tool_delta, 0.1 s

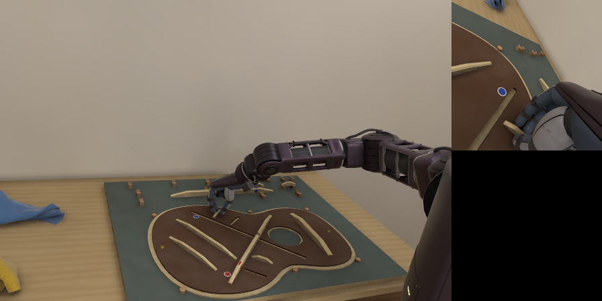R 50 526 953, -3 100 4, -88 -4 47, 7, tips 12 30 104, 20 49 105, 5 49 105, -8 34 53, -17 33 47. Base. Camera 558, 5 35 93, 99 -13 0

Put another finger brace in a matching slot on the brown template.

R496502491500500503524t501487500i500512500m500513500r500500502l500500500
